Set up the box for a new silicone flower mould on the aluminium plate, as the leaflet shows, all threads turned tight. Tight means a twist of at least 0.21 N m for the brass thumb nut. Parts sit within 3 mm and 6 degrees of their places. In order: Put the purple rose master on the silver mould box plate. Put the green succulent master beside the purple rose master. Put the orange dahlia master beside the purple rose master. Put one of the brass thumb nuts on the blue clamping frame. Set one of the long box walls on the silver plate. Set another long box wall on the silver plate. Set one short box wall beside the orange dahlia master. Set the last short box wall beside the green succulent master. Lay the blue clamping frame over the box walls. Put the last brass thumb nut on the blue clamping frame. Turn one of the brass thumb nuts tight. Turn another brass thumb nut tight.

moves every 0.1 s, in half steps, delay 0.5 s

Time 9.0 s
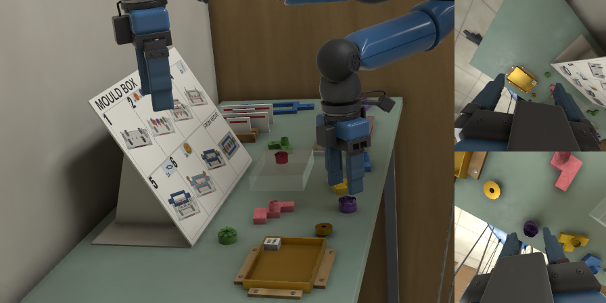C519 R539634564500600500451500587048e602562612 L468571509500600500475500597094e545531503

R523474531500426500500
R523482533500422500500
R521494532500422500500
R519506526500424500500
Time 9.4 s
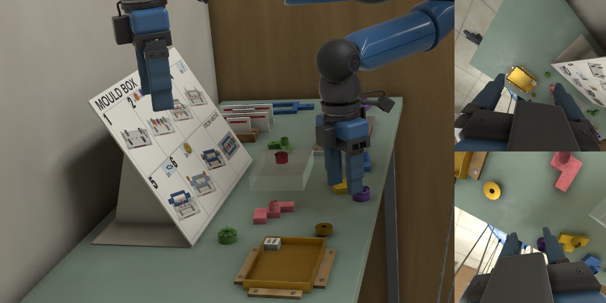C519 R539634564500600500451500587048e602562612 L468571509500600500475500597094e545531503

R515520519500436500500
R511530515501452499500
R505522509500474500500
R501508501500492500500
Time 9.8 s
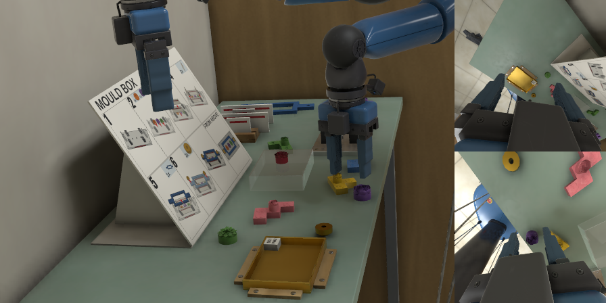C519 R543629570500600500414500551048e608560616 L468571509500600500475500597094e545531503

R500500500
hold
R501502501500500500497
R506520500500500500497
